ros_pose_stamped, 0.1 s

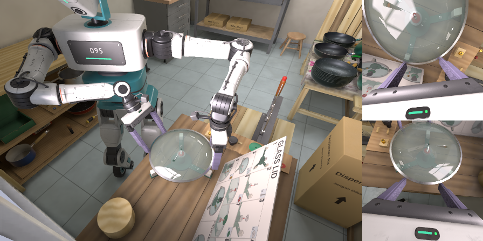R 307 218 58, 26 47 -84, 87 -49 0, 111. L 372 463 70, 0 2 -100, -100 0 0, 111. Base. Camera 834 355 716, -70 -4 -71, -5 100 0
right_pose: {position: {x: 0.3066, y: 0.2181, z: 0.0584}, orientation: {x: -0.827, y: -0.487, z: -0.242, w: 0.141}}
right_gripper: {position: 0.1106}
left_pose: {position: {x: 0.3717, y: 0.4627, z: 0.0701}, orientation: {x: -0.708, y: 0.706, z: 0.005, w: 0.008}}
left_gripper: {position: 0.1107}
base: {forward: 0.0000, left: 0.0000, turn_left: 0.000}

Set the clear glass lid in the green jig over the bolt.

right_pose: {position: {x: 0.3083, y: 0.2246, z: 0.0572}, orientation: {x: -0.822, y: -0.488, z: -0.254, w: 0.147}}
right_gripper: {position: 0.1100}
left_pose: {position: {x: 0.3695, y: 0.4548, z: 0.0641}, orientation: {x: -0.703, y: 0.711, z: -0.001, w: -0.002}}
left_gripper: {position: 0.1098}
